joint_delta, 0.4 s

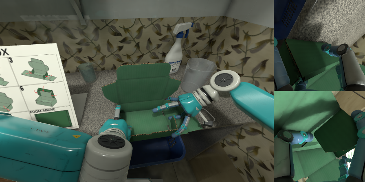R joints 12 16 -20 82 64 -80 -82, 372 -118 26, -9 70 -71, -8 71 70, 83, tips 0 -24 118, 73 0 120, 0 73 124, -65 0 122. L joints 37 17 -92 103 -5 -97 9, 328 69 40, 66 11 -74, -3 99 12, 15, tips 0 15 123, 96 0 108, 0 -14 123, -60 0 123. Torso joints 646. Base. Head 0 45. Camera 156 0 383, 71 0 -71, 0 -100 0

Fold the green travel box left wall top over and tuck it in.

R501499501488506499489508t500493502i488500504m500500500r515500502 L502504503501502502498485t500501500i500500500m500504498r501500500 B500500500
